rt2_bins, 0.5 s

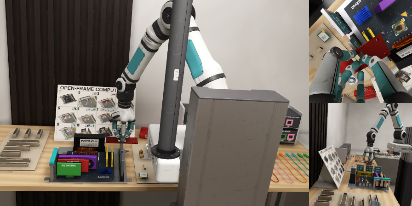R 431 294 144, 1 0 -100, 100 1 1, 52, tips 0 -29 148, 8 -3 147, 21 30 148, -21 30 148, -8 -2 147. Base. Camera -950 377 805, 93 -15 -33, -12 -99 9

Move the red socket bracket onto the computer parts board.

0 111 41 127 128 129 130 195 128 128 128 128 128 128 128 128 128 128 128 128 128 128 128 128 128 128
